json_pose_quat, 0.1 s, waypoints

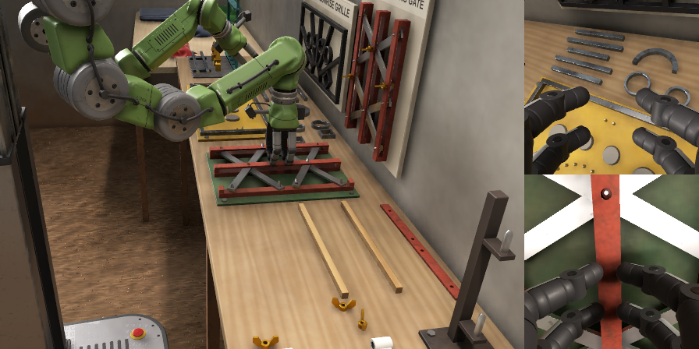R 514 -21 895, -1 0 -100, 9 100 0, 10, tips 19 -14 145, 18 12 144, -18 12 145, -18 -14 145. L 532 362 1040, 62 45 -64, 32 -89 -31, 36, tips 18 26 147, 18 -26 147, -18 -26 147, -18 26 146. Base. Camera 131 -1098 1447, 27 84 -46, 96 -28 5
{"right": {"position": [0.514, -0.021, 0.895], "rotation": [0.006, -0.046, -0.999, 0.001], "gripper": 0.010, "thumb": [0.019, -0.014, 0.145], "index": [0.018, 0.012, 0.144], "middle": [-0.018, 0.012, 0.145], "ring": [-0.018, -0.014, 0.145]}, "left": {"position": [0.532, 0.362, 1.040], "rotation": [0.211, -0.902, -0.094, -0.366], "gripper": 0.036, "thumb": [0.018, 0.026, 0.147], "index": [0.018, -0.026, 0.147], "middle": [-0.018, -0.026, 0.147], "ring": [-0.018, 0.026, 0.146]}, "base": [0.000, 0.000, 0.000]}

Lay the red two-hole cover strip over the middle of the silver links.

{"right": {"position": [0.515, -0.022, 0.903], "rotation": [-0.001, -0.046, -0.999, -0.001], "gripper": 0.038, "thumb": [0.019, -0.026, 0.146], "index": [0.018, 0.026, 0.146], "middle": [-0.018, 0.026, 0.147], "ring": [-0.018, -0.026, 0.146]}, "left": {"position": [0.532, 0.361, 1.040], "rotation": [0.212, -0.902, -0.094, -0.364], "ring": [-0.018, 0.026, 0.147]}}
